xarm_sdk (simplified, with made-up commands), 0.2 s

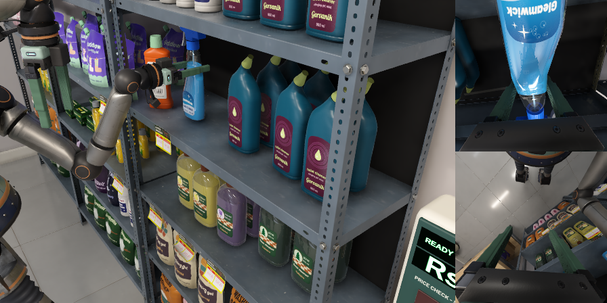R 384 0 547, 0 0 -100, 0 100 0, 80. L 581 450 514, 70 71 0, -71 70 1, 55. Camera 819 -697 863, -12 87 -48, 99 13 -1
right.set_servo_cartesian([383.9, -0.1, 547.0, 180.0, 0.0, 180.0])
right.set_gripper_position(850)
left.set_servo_cartesian([581.1, 449.9, 514.3, 89.6, 89.2, 135.0])
left.set_gripper_position(584)

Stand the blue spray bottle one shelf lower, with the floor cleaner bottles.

right.set_servo_cartesian([383.5, -0.6, 547.1, 179.9, 0.0, 180.0])
left.set_servo_cartesian([576.4, 444.2, 515.7, 85.3, 89.1, 130.8])
left.set_gripper_position(533)
